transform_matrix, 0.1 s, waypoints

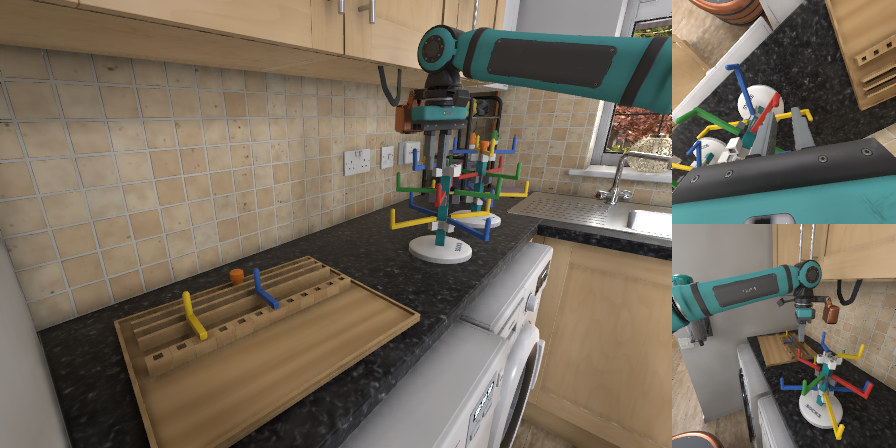R 668 175 264, 1 -1 -100, 9 100 -1, 22. Base. Camera 132 698 363, 85 -43 -31, -46 -89 -2
matrix: -0.996 0.086 0.011 0.668 0.086 0.996 -0.008 0.175 -0.012 -0.007 -1.000 0.264; gripper: 0.022
base: 0.000 0.000 0.000

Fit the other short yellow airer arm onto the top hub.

matrix: -0.999 0.043 0.019 0.656 0.043 0.999 -0.001 0.258 -0.019 0.000 -1.000 0.241
